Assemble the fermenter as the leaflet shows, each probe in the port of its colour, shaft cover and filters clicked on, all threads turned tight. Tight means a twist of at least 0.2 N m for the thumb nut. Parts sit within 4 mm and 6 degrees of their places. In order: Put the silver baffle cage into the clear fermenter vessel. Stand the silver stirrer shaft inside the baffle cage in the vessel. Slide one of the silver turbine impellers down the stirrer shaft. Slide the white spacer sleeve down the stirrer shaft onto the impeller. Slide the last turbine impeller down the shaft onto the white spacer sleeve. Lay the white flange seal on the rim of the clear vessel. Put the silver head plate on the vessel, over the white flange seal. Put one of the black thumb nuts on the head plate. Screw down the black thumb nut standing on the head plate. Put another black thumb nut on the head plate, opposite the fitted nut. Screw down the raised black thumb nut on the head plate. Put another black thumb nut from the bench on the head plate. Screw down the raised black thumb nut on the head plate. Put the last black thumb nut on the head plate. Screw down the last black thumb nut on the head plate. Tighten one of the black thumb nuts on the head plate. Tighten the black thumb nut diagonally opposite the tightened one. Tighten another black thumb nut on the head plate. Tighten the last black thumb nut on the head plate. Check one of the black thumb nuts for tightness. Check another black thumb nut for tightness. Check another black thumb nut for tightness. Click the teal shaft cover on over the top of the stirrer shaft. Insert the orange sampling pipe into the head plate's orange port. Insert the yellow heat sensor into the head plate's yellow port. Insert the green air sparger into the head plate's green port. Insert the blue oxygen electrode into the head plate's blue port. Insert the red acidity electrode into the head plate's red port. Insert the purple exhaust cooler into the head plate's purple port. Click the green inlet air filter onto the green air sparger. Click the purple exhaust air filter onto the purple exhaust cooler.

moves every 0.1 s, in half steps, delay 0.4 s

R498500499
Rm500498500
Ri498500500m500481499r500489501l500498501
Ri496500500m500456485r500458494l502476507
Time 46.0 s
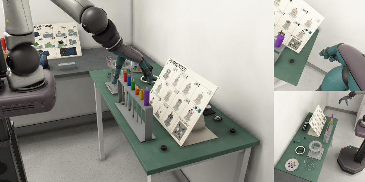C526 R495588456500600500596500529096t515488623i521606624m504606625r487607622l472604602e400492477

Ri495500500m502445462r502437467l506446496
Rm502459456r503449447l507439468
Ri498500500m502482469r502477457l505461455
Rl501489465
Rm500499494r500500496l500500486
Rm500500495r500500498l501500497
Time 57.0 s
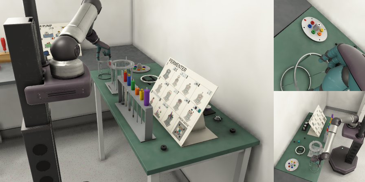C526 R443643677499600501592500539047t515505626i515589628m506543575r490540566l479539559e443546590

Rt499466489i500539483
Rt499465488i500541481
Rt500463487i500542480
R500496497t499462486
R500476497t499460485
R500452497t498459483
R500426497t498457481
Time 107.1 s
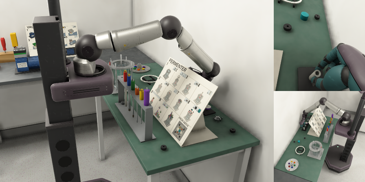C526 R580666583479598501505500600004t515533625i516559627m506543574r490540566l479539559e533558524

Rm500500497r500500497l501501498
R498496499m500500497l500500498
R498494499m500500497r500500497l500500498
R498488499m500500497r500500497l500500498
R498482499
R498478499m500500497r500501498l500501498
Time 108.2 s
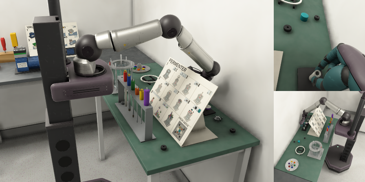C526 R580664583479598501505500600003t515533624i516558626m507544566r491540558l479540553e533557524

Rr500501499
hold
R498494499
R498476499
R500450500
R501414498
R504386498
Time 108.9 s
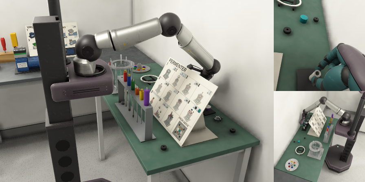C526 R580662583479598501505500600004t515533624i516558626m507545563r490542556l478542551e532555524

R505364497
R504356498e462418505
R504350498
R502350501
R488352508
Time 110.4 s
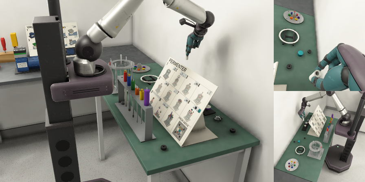C526 R565606591479598501505500600004t515533624i516558626m507545563r490542556l478542551e509516524

R362500560
R362500560
R362500560
R362498560
R362498560e447478526
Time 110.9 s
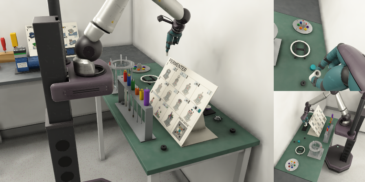C526 R539605603479598501505500600004t515533624i516558626m507545563r490542556l478542551e496506526

R364498562
R364498562
R362498560
R364498559
R371504557
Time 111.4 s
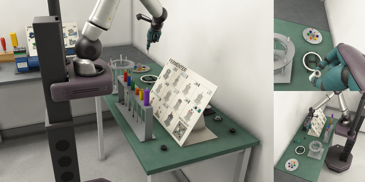C526 R513605616479598501505500600004t515533624i516558626m507545563r490542556l478542551e486501530

R382510553
R413522537
R445530522
R475524508
hold
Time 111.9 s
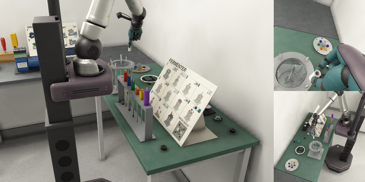C526 R487605628479598501505500600004t515533624i516558626m507545563r490542556l478542551e477498535

R496506499
R497502497
hold
hold
hold
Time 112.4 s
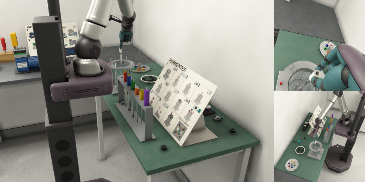C526 R475609633479598501505500600004t515533624i516558626m507545563r490542556l478542551e477499541

hold
hold
R498498496
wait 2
R501506496
R503516497
R503522497
R501524498
R500522497
R500520497
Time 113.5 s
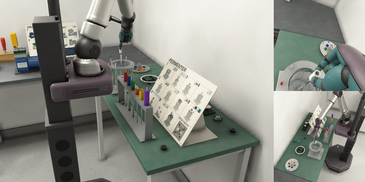C526 R475610633479598501505500600004t515533624i516558626m507545563r490542556l478542551e478500541

R498514496
hold
hold
hold
hold
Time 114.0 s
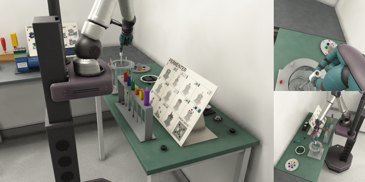C526 R476614633479598501505500600004t515533624i516558626m507545563r490542556l478542551e482502543

R498522499
R498546499
R498572499
R498584499
R497584497
R497580497503500500500
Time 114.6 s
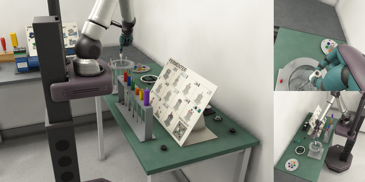C526 R476616633479598502505500600004t515533624i516558626m507545563r490542556l478542551e483503543

R497566497
R498556499
R500544497
R498538499
R500526497
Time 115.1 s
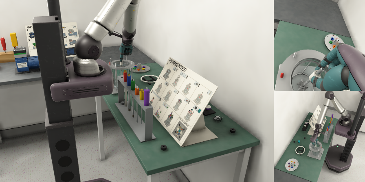C526 R476631633479598501505500600004t515533624i516558626m507545563r490542556l478542551e498514549

hold
hold
hold
R497498497
hold
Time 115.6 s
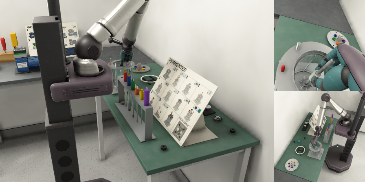C526 R476641633479598502505499600004t515533624i516558626m507545563r490542556l478542551e507523551

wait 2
Rt501504499i501495499
Rt501500500i500499500
Rt500498500i500502500
Rt499496500i499504500
Rt499490500i499512499m500500502r500499502l500499501
Rm500497504r500497503l500499503
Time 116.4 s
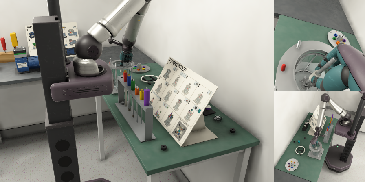C526 R475641633479598502505499600004t515533624i516558626m507545563r490542556l478542551e508524551

Rt500496500i500507499m500499507r500499506l500499503
Ri500501500m500500506l501499506
Rm500501506r500499503
Rt500501500m499500505r500500502l501499504
Rm499500502r500500502l500500502
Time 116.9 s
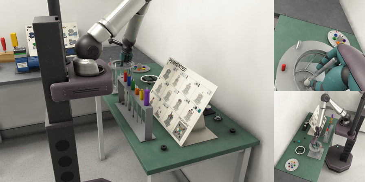C526 R475641633479598502505499600017t515524625i515568626m507544565r490541558l478541552e508524551

Rm500500502r500500502l500500501
R500488497r500500502
R500468497r500500502
R500440497
R497416497
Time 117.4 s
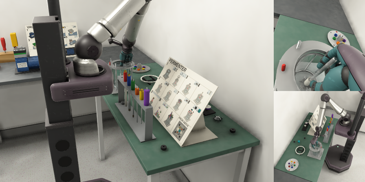C526 R475641633479598502505499600018t515524625i515570626m506543573r490540564l479539559e508524551

R497400497
R497394497
R500404497e398424473
R500422497e414444479
R500446497e439464486
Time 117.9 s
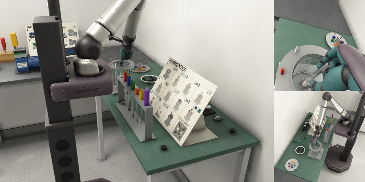C526 R476634633479598502505499600017t515524625i515570626m507543574r490540566l479540559e502517549

R498468499e465480492
Re484492497
hold
hold
hold
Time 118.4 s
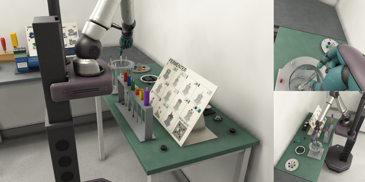C526 R476618633479598502505499600017t515524625i515570626m507543574r490540566l479540559e485504544

R498496496
R498488496e500490500
R498472496e500474500
R500452497e497456500
R500436497e491442498
R500432497e491438498
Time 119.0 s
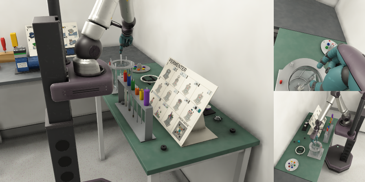C526 R476616633479598502505499600017t515524625i515570626m507543574r490540566l479540559e483503543

R498434499e494440501
R497440497e499442502
R497450497e506446505
R498466496e512460507
Re511478506
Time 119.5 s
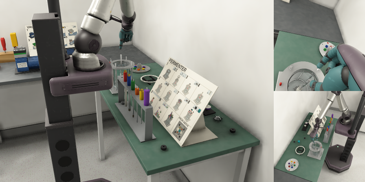C526 R476607633479598502505499600017t515524625i515570626m507543574r490540566l479540559e482495543

R500492497
hold
hold
R509478489498506499500
R521464478498512499500
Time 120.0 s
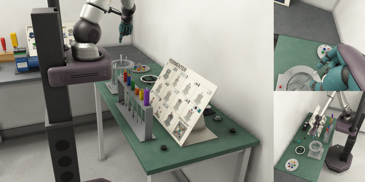C526 R476599633479598502505499600017t515524625i515570626m507543574r490540566l479540559e483485543

R551466454497526495500
R577482431496540492500
R602498413495552491500
R613504407493558489500
R617508402493560489500
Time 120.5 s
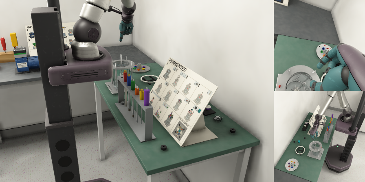C526 R477596632480598502507499600017t515524625i515570626m507543574r490540566l479540559e480483542

R618508400493560486500
R617508399493560486500
R617508399493560486500
R618508400493560486500
R618510400493560486500
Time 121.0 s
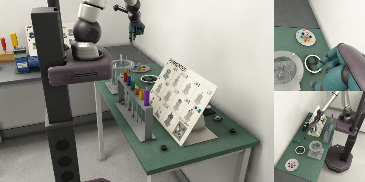C526 R495595618486599505538501592017t515524625i515570626m507543574r490540566l479540559e472479534

R621510400492560488500
R621510400492560488500
R621510400490560490500
R621510400489560491500
R621508403488560493500
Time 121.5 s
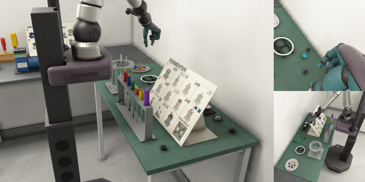C526 R519597599496600504572500570017t515524625i515570626m507543574r490540566l479540559e465477535

R623506404487560494500
R623506404485560496500
R623506404484560497500
R623506404484560497500
R621506403486560499500e553634631
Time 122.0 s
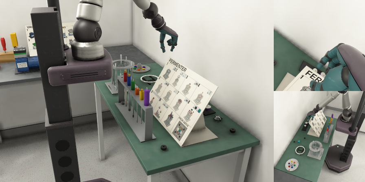C526 R543599581501600498593499536017t515524625i515570626m507543574r490540566l479540559e462481550

R621506403486560499500
R621508403486560499500
R621512403486558499500
R620522404486558499500
R612542408486556499500
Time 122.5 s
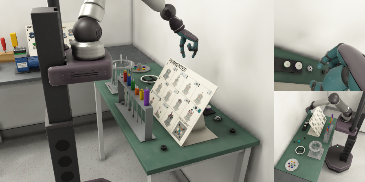C526 R567601562500599488600500496017t515524625i515570626m507543574r490540566l479540559e467499577

R603566416487550500500
R580598431490540500500e601644485
R559622447493530499500e581636481
R534640465496518499500e557626485
R517648480498510499500
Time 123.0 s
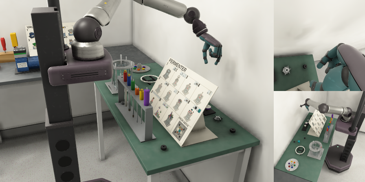C526 R590604544494598481591498458017t515524625i515570626m507543574r490540566l479540559e487528589

R505654491
R501654496
R498650496
R498640496
R497614497
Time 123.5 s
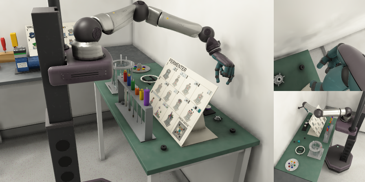C526 R602627535489597477581495441017t515524625i515570626m507543574r490540566l479540559e502553586

R497584497e504566485
R498550499
hold
hold
hold
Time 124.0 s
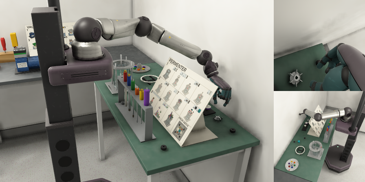C526 R603655534489597477580495440017t515524625i515570626m507543574r490540566l479540559e506571583

hold
hold
Re505490497
Re514468493
R497498497e523448488
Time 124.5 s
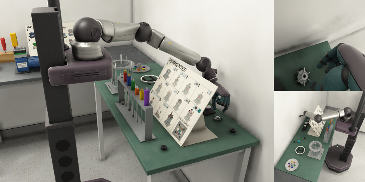C526 R603661535489597477580495440017t515524625i515570626m507543574r490540566l479540559e506576582

Re531440481
R498498499e533438475
Re530440473
Re533444470
hold
hold
